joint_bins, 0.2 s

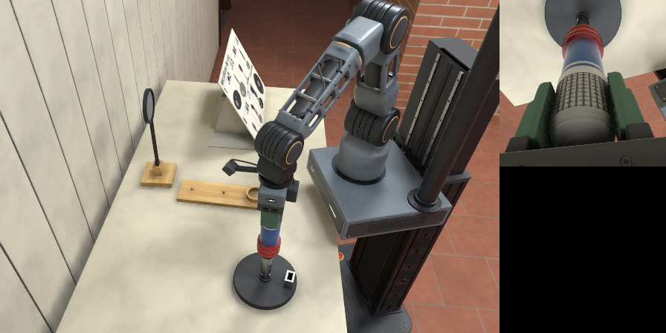R joints -36 14 106 0 60 60, 399 245 1089, 0 0 -100, -41 -91 0, 45. Torso joints 556. Base. Camera 596 815 1753, -18 -73 -66, -98 21 4

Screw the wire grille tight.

127 128 128 126 128 132 95 128 128 128 128
